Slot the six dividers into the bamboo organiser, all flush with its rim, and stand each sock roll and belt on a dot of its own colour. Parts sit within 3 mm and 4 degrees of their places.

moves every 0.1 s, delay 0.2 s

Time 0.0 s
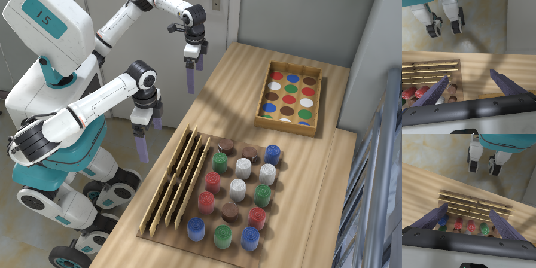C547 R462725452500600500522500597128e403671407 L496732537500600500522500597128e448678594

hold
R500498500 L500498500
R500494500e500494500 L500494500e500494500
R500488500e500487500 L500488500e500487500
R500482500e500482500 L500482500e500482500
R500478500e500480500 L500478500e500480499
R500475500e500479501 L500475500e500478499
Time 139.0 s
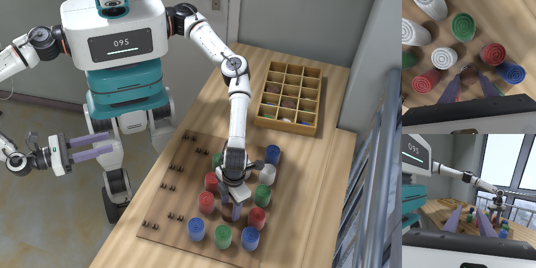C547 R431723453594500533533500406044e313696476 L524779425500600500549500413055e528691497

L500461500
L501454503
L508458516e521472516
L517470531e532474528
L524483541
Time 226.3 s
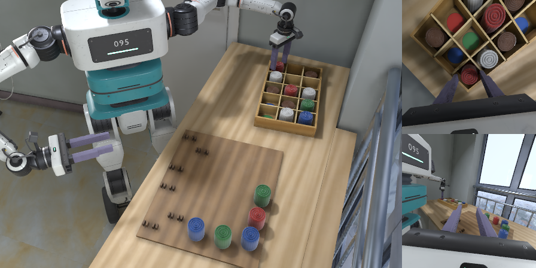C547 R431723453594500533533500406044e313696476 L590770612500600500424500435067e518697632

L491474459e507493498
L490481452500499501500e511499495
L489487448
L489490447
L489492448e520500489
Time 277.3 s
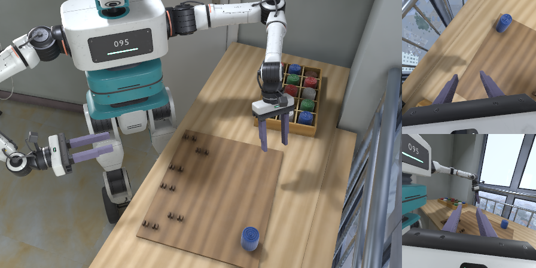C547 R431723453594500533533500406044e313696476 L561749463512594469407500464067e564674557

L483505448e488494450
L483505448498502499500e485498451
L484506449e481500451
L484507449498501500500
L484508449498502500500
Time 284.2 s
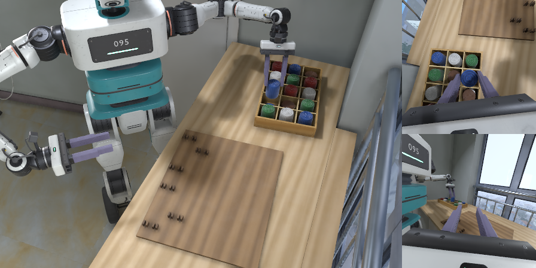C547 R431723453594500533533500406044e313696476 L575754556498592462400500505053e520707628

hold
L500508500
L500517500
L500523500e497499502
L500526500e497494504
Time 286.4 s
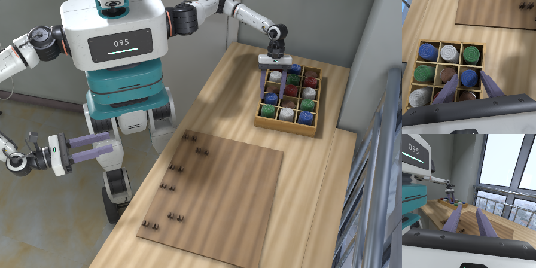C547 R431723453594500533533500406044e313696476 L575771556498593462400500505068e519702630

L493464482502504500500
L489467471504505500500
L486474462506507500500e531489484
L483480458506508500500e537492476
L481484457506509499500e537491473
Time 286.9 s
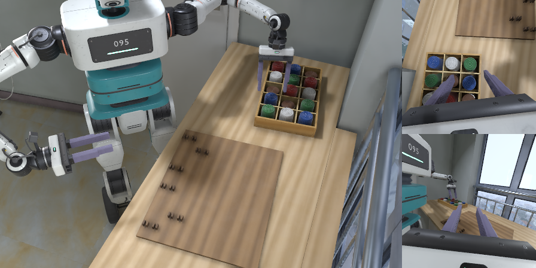C547 R431723453594500533533500406044e313696476 L572755549497594466400500510091e525692629

L478486457506509499500e537492469
L476488458506509499500
L474490459506509499500
L472491460506509498500
L470492461506509498500
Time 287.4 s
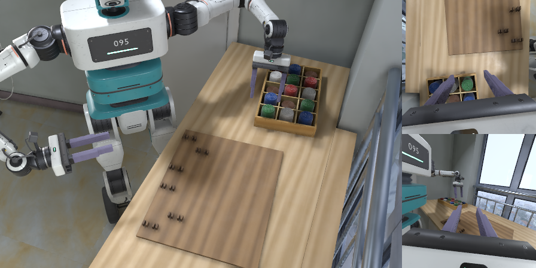C547 R431723453594500533533500406044e313696476 L560746525494597478403500526091e546687612

L468494462505509498500
L466497464505509498500
L464498466505509497500
L463499468505509497500
L465500471505508498500
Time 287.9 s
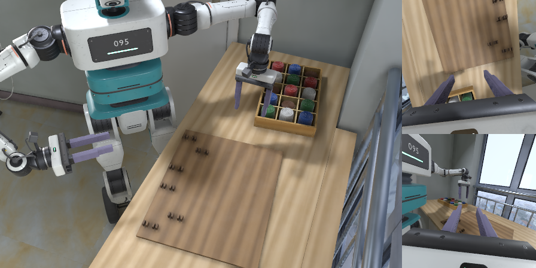C547 R431723453594500533533500406044e313696476 L543743504496600491409500542091e561682584

L472500476504506499500
L480500483502504499500e498494467
L489500492501503499500
hold
hold
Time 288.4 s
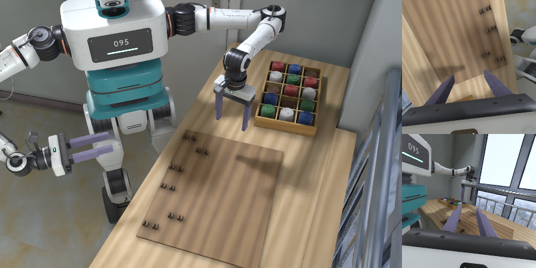C547 R431723453594500533533500406044e313696476 L526742490500600500416500553091e564680555

L501500500
hold
hold
hold
hold
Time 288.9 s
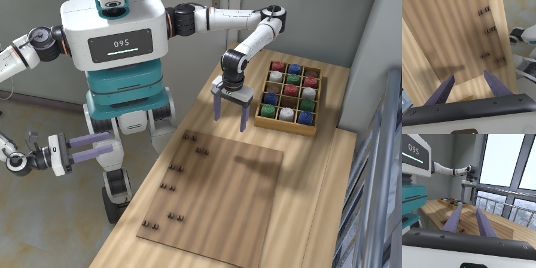C547 R431723453594500533533500406044e313696476 L526742489500600500416500555091e564679554

hold
hold
hold
hold
hold
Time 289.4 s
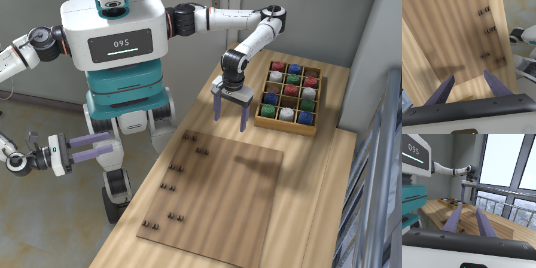C547 R431723453594500533533500406044e313697476 L526742489500600500416500555091e564679554

done
